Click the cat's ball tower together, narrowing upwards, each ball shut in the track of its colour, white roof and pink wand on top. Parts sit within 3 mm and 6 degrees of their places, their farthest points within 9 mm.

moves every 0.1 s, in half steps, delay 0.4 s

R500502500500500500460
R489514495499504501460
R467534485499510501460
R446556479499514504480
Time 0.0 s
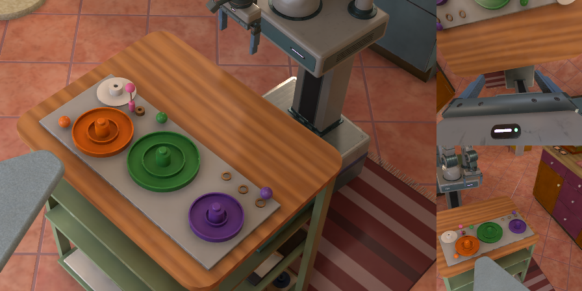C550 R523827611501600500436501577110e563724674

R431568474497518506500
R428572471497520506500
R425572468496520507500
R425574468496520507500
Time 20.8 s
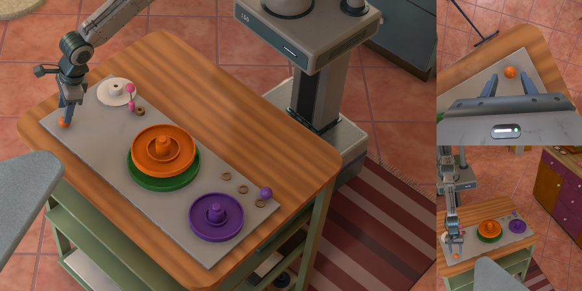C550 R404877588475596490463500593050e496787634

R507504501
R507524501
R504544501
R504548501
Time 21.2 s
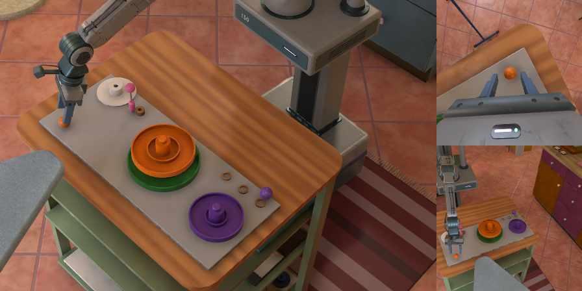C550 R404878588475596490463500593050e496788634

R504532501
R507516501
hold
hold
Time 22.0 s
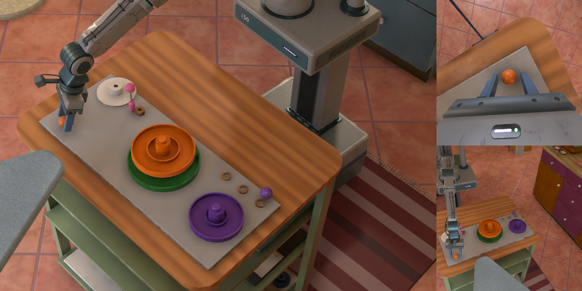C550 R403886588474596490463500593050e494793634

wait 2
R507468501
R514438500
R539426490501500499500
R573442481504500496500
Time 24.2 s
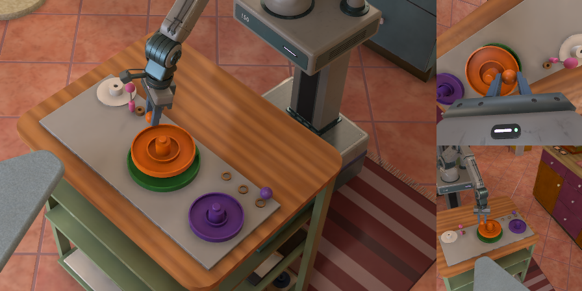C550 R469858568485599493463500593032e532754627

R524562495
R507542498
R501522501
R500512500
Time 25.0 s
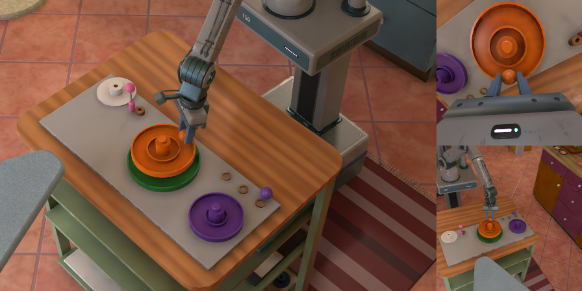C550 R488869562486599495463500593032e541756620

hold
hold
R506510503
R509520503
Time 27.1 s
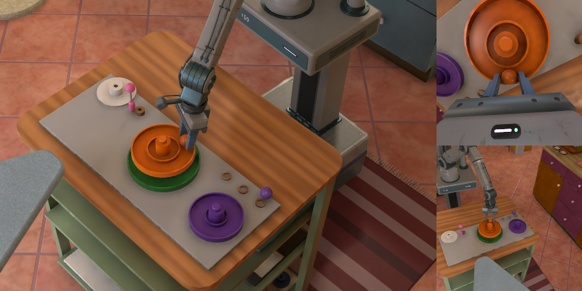C550 R489873562487599495463500593040e541758618

R545510400499480504500
R546514398497480503500
R546516398497478503500
R543516398497480503500
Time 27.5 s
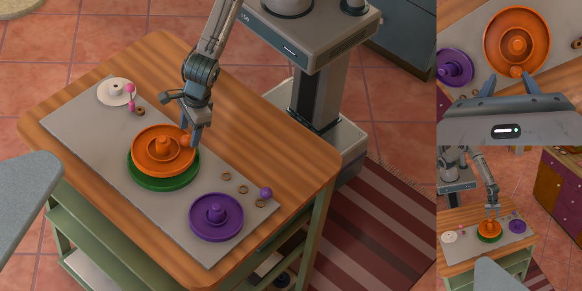C550 R491863556486599493456500590057e544756619

R545516400497480503500
R539518405497482503500
R537520417497484503500
R522522447
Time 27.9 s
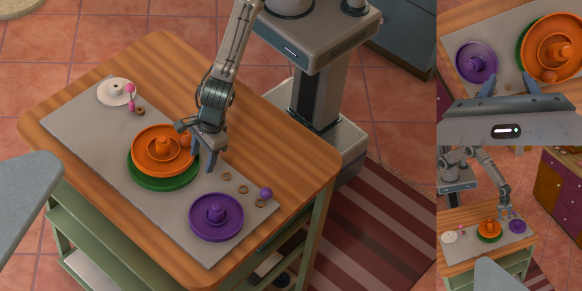C550 R500865535485598490443500582057e546766610

R509522476
R498518493
R493512499
hold
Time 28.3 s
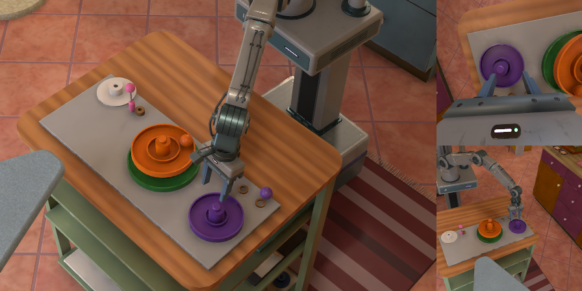C550 R508868516485598487433499574057e548782601

hold
R480522501
R486540492500500497500
R494554492
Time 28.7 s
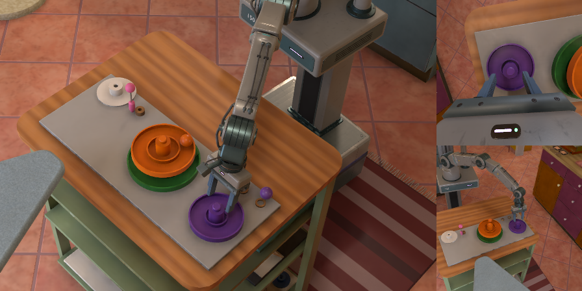C550 R511872512484598486432499573057e546787599

R500550494
R504540498
R504528498
R504512498
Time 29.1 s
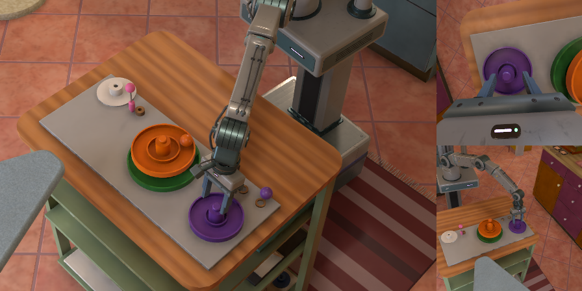C550 R507875512485598486432500573057e544791598

hold
hold
R496502502500500500460
R500502500500500500460
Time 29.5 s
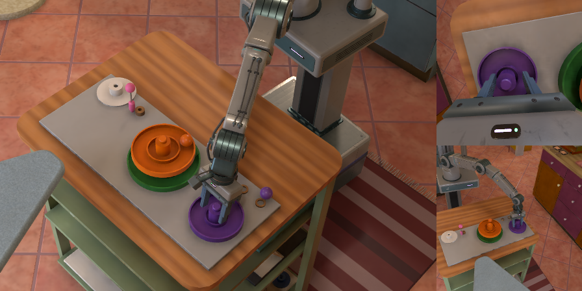C550 R507883511486598486432500573057e543797597

R503502500500500500460
hold
hold
hold
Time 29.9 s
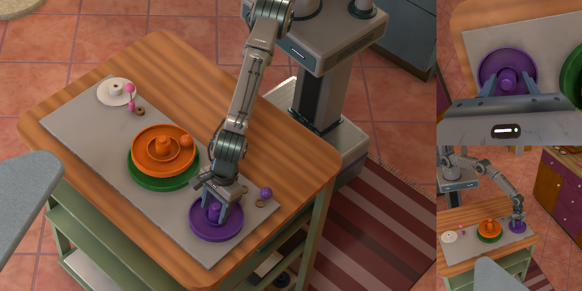C550 R507884511486598486432501573040e543797597

hold
R500502500
R497502500
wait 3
R500468500
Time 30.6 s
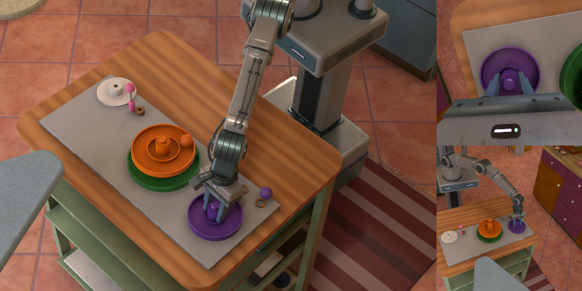C550 R507884511486598486432501573039e543797597

R499434501
R491406513
R480408530
R456424552
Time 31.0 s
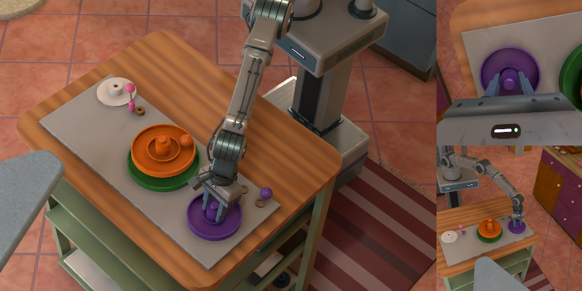C550 R507884511486598486432501573039e542797597

R441448571
R432464584500500500500
R432464584
R432464584500500500500
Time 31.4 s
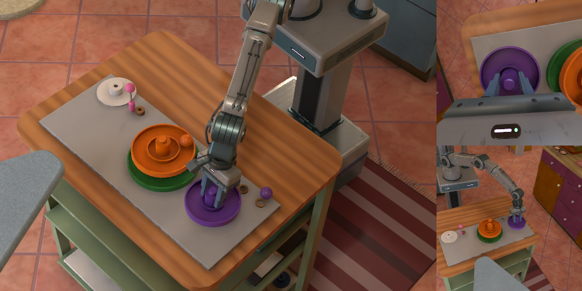C550 R505868514486598485432501573039e542785601

R432464584
R432466584500500500500
R436468583
R444488574
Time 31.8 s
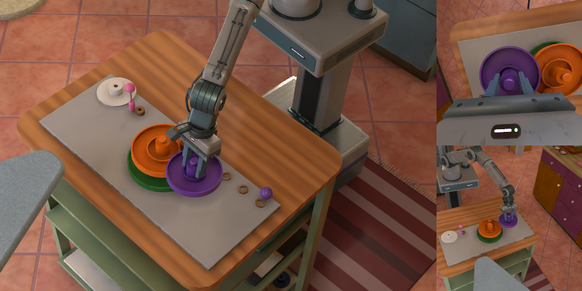C550 R492859530486598485432501573039e536770611

R457510561
R477524536
R499524513
R518516498
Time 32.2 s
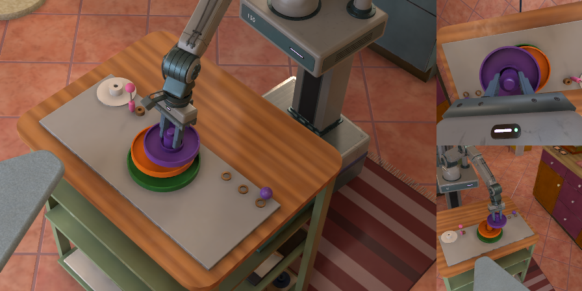C550 R477852547486598485432502573039e530759623

R525506494
hold
hold
hold
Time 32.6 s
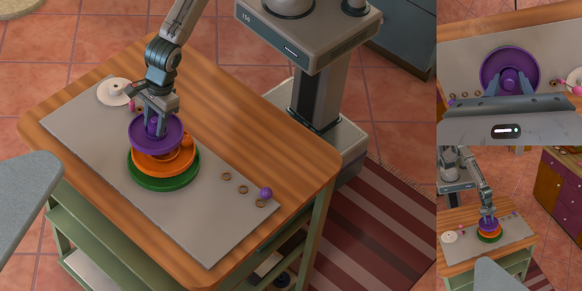C550 R468856557487598485432503574039e529757626

R496504502
hold
hold
R506502500500500500500
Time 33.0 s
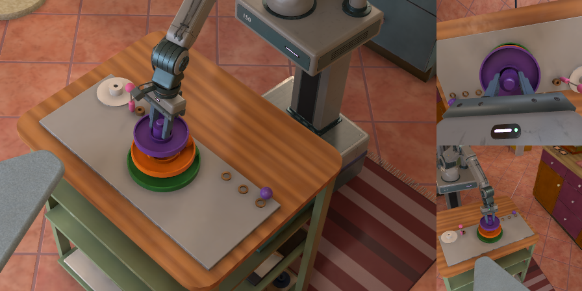C550 R472856556486598485432501573039e530757626

hold
R517498497
hold
hold
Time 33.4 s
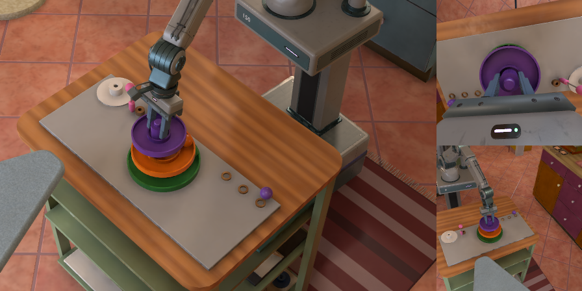C550 R470857556486598485432502573039e529757626

hold
hold
R511508500
R517514497
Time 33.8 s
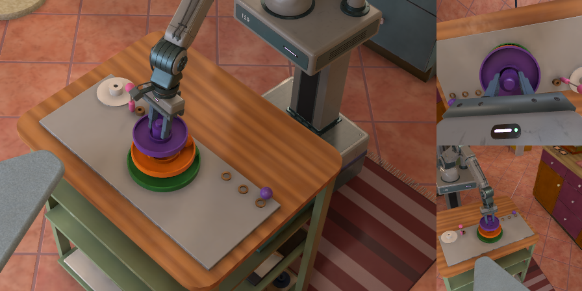C550 R471856556486598485432502573039e530756626

R513522498
R508524500
R504526501
R503528500
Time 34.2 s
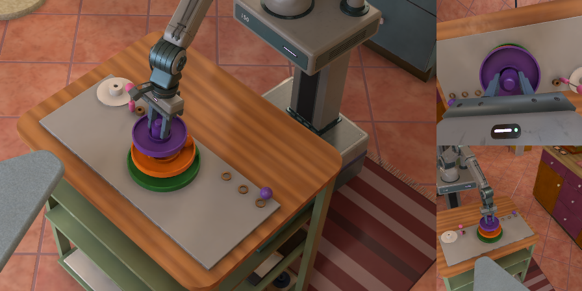C550 R471857556486598485432502573039e530756626

R503528500
R503536500
R501542501
R501546501
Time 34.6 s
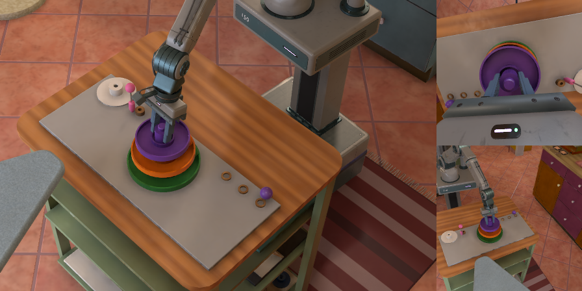C550 R473861556486598485432502573039e530758624

R501548501
hold
hold
R500528503
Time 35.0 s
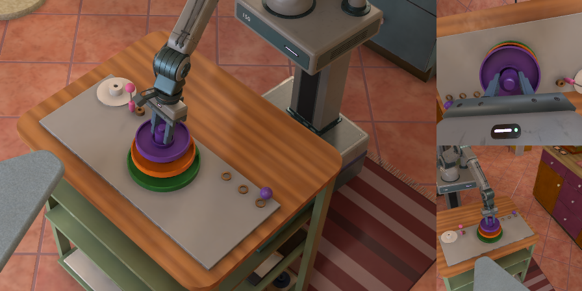C550 R473861556485598485432501573039e530759623

R501512501
R501504501
R501500501
R501498501
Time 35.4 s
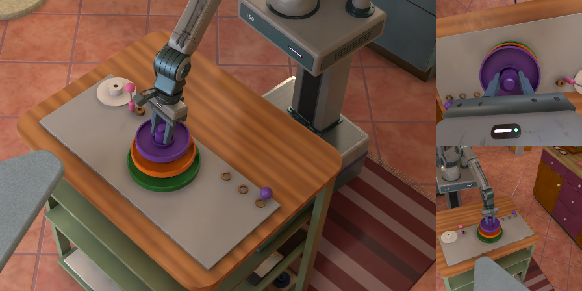C550 R473861556485598485432501574039e527760624

hold
hold
R504498501
hold
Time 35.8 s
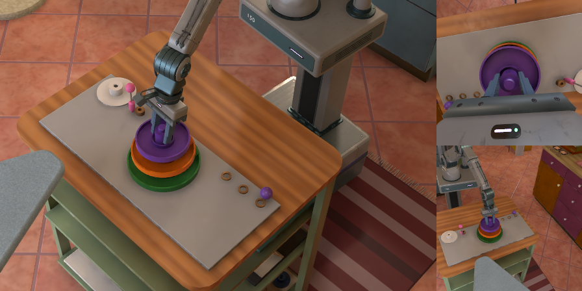C550 R473861556485598485432501574039e527760624

R507500498500500500500 B500500500
hold
hold
R507498498500500500500
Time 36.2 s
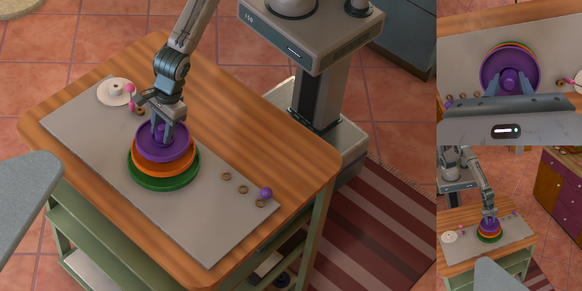C550 R473861556486598485432501573039e528759624

R507500498500500500511
hold
R510498498
R510472498501498499500
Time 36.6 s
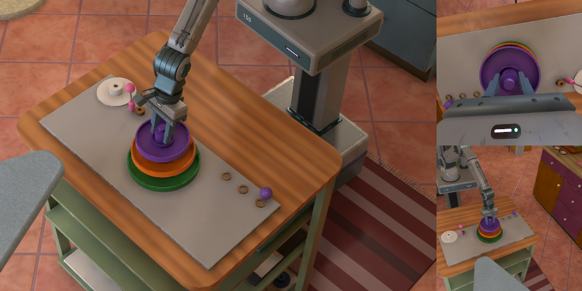C550 R473861556485598485432501573039e530758624

R506442500
R515428495503494497500
R542436487506490497503
R577474473507488496500
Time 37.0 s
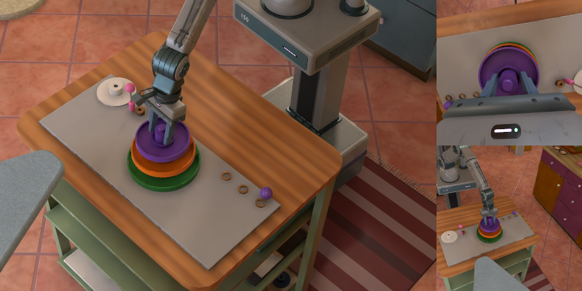C550 R472861556485598485432501573050e531757624

R598514466507488496500
R606546463508488494500
R608552461510488495500
R611550461508488497500
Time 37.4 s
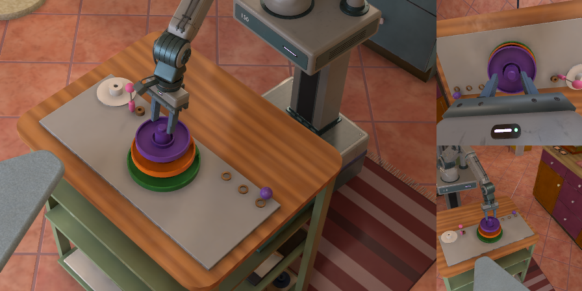C550 R476848555488598486429501571053e533753627

R611548461507486496500
R608548461507486496500
R606550463507488496500
R606550463507488496500
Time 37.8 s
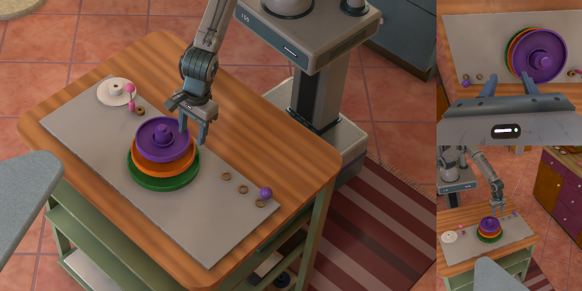C550 R495854547493599491423500564053e540755621

R605548464507488496500
R599548464507488496500
R592546469504490496500
R564542478503494497500
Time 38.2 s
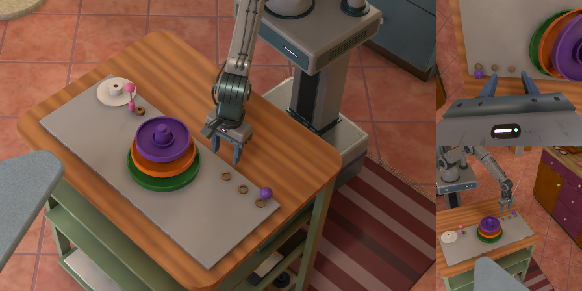C550 R517863539496600495418500557053e547761613

R529536489
R500524497
R486514503500500497500
hold
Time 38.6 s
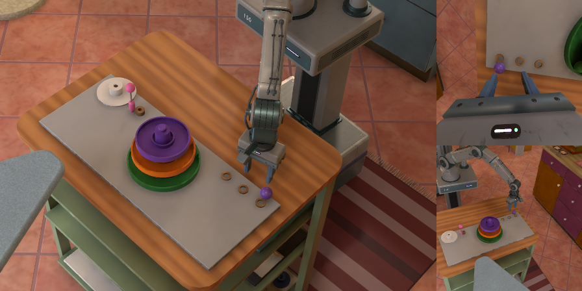C550 R538872532499600499413499550053e554770605

hold
hold
hold
hold
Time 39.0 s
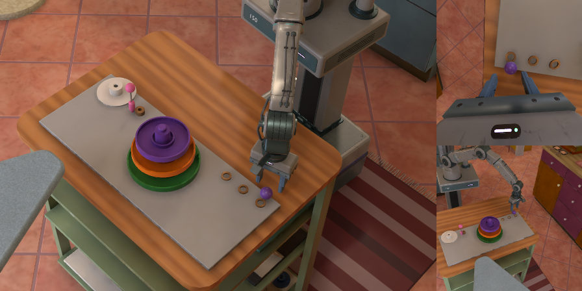C550 R542877530499600500413499549053e553774603

hold
R504526496
R503546491
R501552493
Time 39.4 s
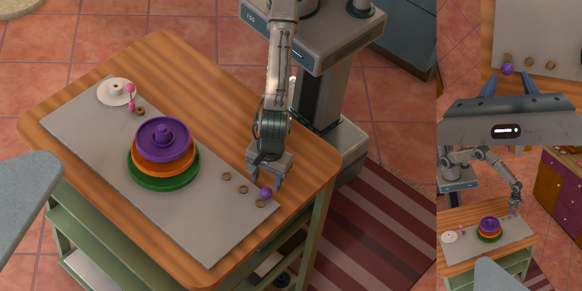C550 R541877530500600500413500549053e553774603

R505536494
hold
R501508501
hold
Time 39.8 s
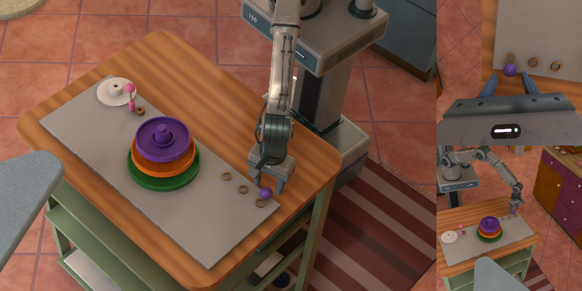C550 R542882529500600500413500549053e553777602

R500502500500500500476
hold
hold
hold
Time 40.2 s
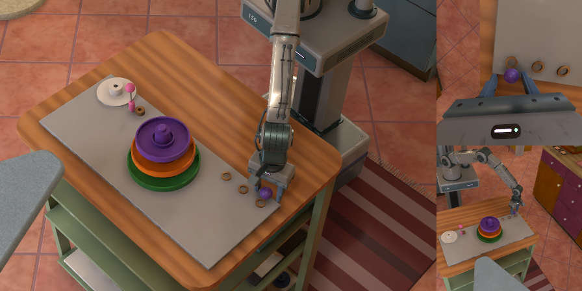C550 R543886529500600500413500549053e553780600

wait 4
R500502500
hold
hold
R499468499
R494436503
R468422519
R439438539
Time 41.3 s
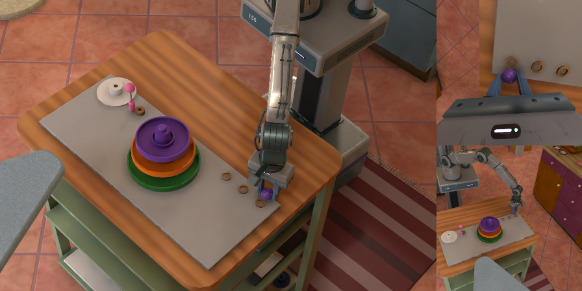C550 R543886529500600500413500549032e553780600

R415452549
R408458554
R407462555
R406464557
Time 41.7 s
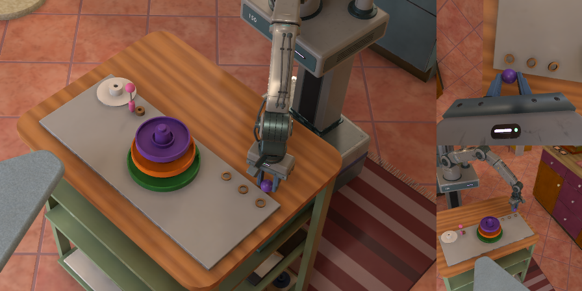C550 R541876530500600500413500549032e552773604

R406464557
R407462555
R407462555
R407464555
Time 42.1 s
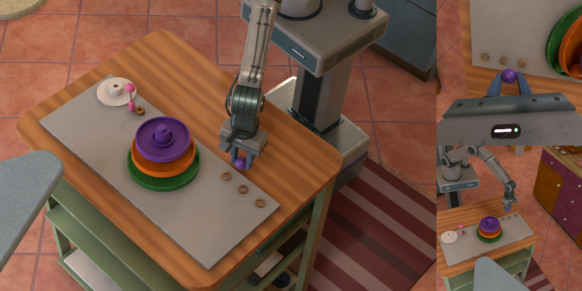C550 R523867541500600500413500549032e543764613

R406464557
R410468555
R418486549
R433508542
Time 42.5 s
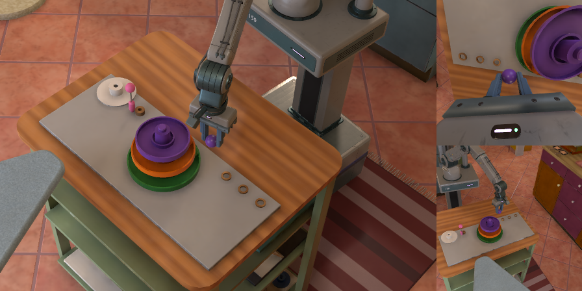C550 R504859553500600500413500549032e535758622

R464524524
R495526509
R516516498
R524506495
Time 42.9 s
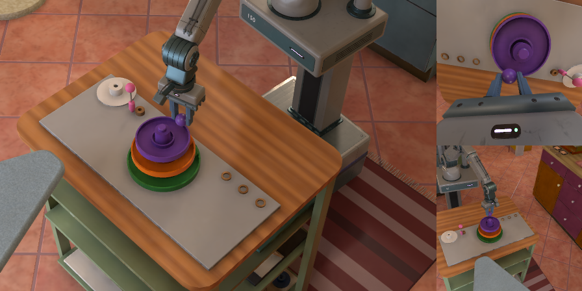C550 R484853564501600500413501549032e527755629

hold
hold
R497504500500500500500
hold
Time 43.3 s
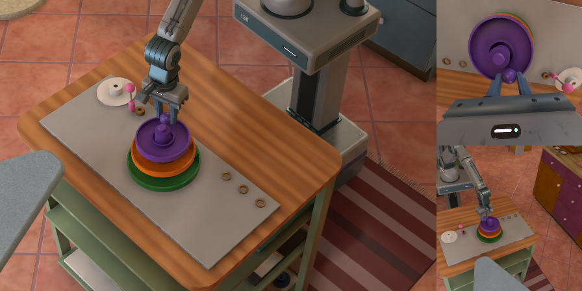C550 R476858568502600500413501549032e526755629

hold
hold
R503512500
R508522500
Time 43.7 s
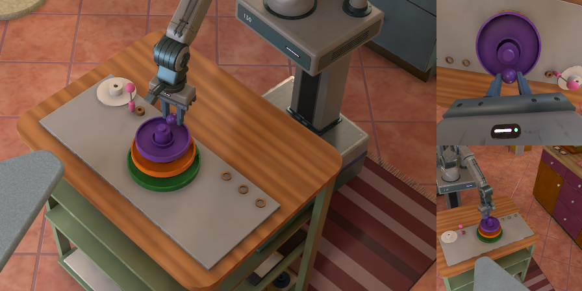C550 R481857567500600500413500549032e527755629

R514524497
R514520497
hold
hold
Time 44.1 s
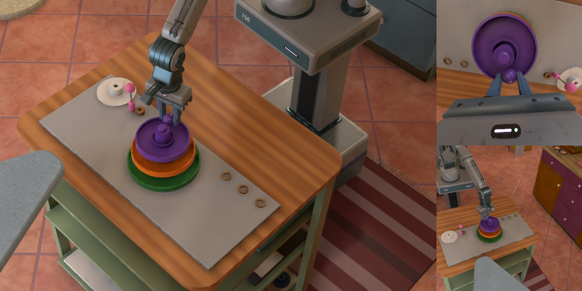C550 R478859568501600500413501549032e527756629

hold
R503502500
hold
hold
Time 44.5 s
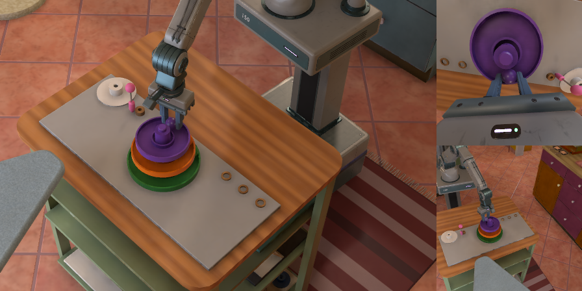C550 R480862568500600500413500549032e527757628

hold
R503502500500500500510
R503502500500500500508
hold
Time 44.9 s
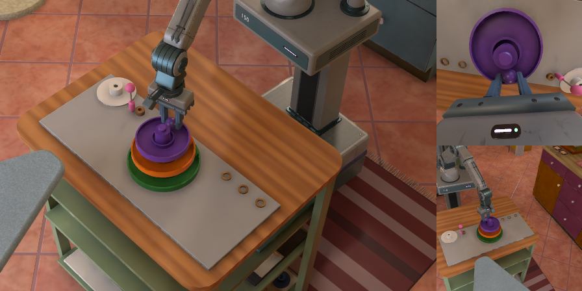C550 R480862568500600500413500549032e527756628

hold
R503492500500502500500
R499468501500506500500
R493446507501514501500
R489436514501526501500
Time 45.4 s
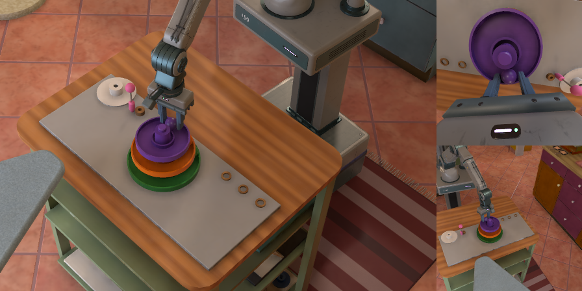C550 R479862568500600500413500549040e527756628

R484442523500534500517
R473456535500538500500
R463474548501540501500
R461494554501540501500
